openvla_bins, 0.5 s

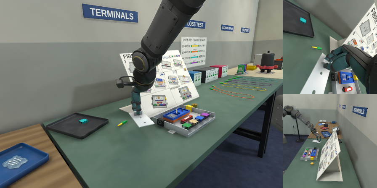R -13 60 571, 4 96 26, -21 -25 94, 6, tips 13 29 104, 22 46 106, 6 49 105. Base. Camera 292, -5 -96 -27

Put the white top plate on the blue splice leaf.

147 124 138 123 59 109 0 128 128 128 127 127 128 128 128 128 128 128 128
